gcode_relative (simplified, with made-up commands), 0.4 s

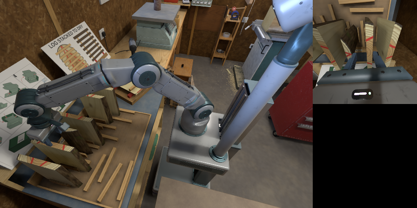R 633 330 289, 20 -1 -98, -3 100 -2, 50. Base. Camera 160 547 844, 14 -67 -73, -97 -23 2

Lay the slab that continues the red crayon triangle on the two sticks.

G91 G1 X6.1 Y12.9 Z-0.8 A0.7 B-0.4 C-1.3 S50.0
